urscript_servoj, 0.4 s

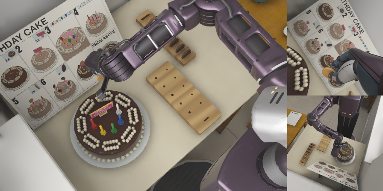R joints 91 20 -105 102 48 -76 81, 536 0 170, 4 -16 -99, 99 14 1, 3, tips 13 31 104, 20 47 105, 5 47 105, -8 35 49, -18 34 44. Torso joints 652. Base. Camera 140 213 991, 28 -28 -92, -72 -70 -1
servoj([1.5917, 0.3551, -1.8283, 1.7781, 0.8377, -1.3285, 1.4066])
rq_move(246)
set_thumb([0.013, 0.031, 0.104])
set_index([0.020, 0.047, 0.105])
set_middle([0.005, 0.047, 0.105])
set_ring([-0.008, 0.035, 0.049])
set_little([-0.018, 0.034, 0.044])
set_torso([0.652])
set_base([0.000, 0.000, 0.0000])

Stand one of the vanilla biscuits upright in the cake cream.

servoj([1.5490, 0.1193, -1.7827, 1.6673, 0.8389, -1.4173, 1.4652])
rq_move(255)
set_thumb([0.014, 0.038, 0.102])
set_index([0.019, 0.044, 0.104])
set_middle([0.005, 0.043, 0.103])
set_ring([-0.008, 0.034, 0.049])
set_base([0.000, 0.000, 0.0002])
